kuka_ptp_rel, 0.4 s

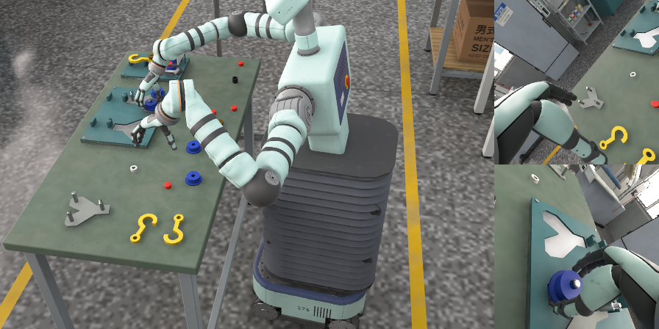R joints 84 40 -69 70 100 -56 8, 643 -55 848, 0 0 -100, 61 79 0, 51, tips 13 7 105, 18 71 105, 3 71 105. L joints -10 89 57 119 125 -107 61, 392 428 1088, 0 0 -100, -100 0 0, 81, tips 13 10 103, 18 -89 104, 3 -89 105. Torso joints 184. Base. Camera -159 1465 2022, 21 -72 -66, -96 -26 -2

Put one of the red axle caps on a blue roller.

R: PTP_REL {A1 2.81, A2 7.48, A3 -0.06, A4 11.23, A5 4.48, A6 -3.51, A7 2.66}
R: GRIP(49.3)
R: SET_thumb({thumb_x -0.9, thumb_y 2.0, thumb_z 0.0})
R: SET_index({index_x 0.1, index_y -2.2, index_z 0.1})
R: SET_middle({middle_x 0.0, middle_y -2.6, middle_z 0.0})
L: PTP_REL {A1 -0.05, A2 -0.11, A3 -0.16, A4 0.21, A5 -0.20, A6 0.13, A7 0.03}
SET_torso({t1 1.2})
